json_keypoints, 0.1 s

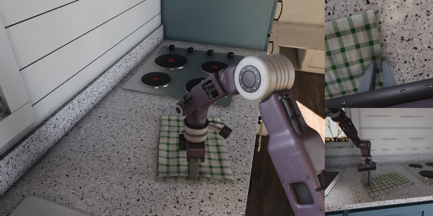R 551 -6 16, -2 0 -100, -89 46 2, 17. Camera 67 308 642, 76 -34 -56, -41 -91 -1
{"arm": {"points": [553.3, -6.3, 135.8, 567.8, -14.4, 15.5, 535.0, 2.6, 16.1]}}

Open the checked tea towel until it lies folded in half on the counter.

{"arm": {"points": [554.8, -7.5, 132.8, 565.7, -13.8, 12.6, 540.1, -0.5, 13.1]}}
